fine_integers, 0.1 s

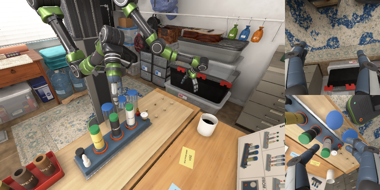R 570 -90 1046, 0 0 -100, -88 48 -1, 67, tips 0 -43 145, 12 42 147, -12 41 147. L 442 593 790, 0 0 -100, -100 0 0, 126, tips 0 75 145, 12 -74 147, -12 -74 147. Base. Camera 1014 -248 1383, -68 44 -59, 55 84 -1
56952,-8967,104561,-15990,27023,-94,6711,0,-4266,14532,1151,4160,14691,-1151,4150,14672,44170,59301,79018,22198,-22188,-4,12610,0,7519,14543,1151,-7409,14652,-1152,-7409,14653,0,0,0

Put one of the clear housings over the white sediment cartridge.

53448,-3555,104270,-16006,27048,-9,6770,0,-4294,14532,1152,4196,14692,-1151,4176,14673,44186,59295,79013,22198,-22189,5,12610,0,7519,14542,1151,-7410,14652,-1151,-7410,14652,1,0,-2
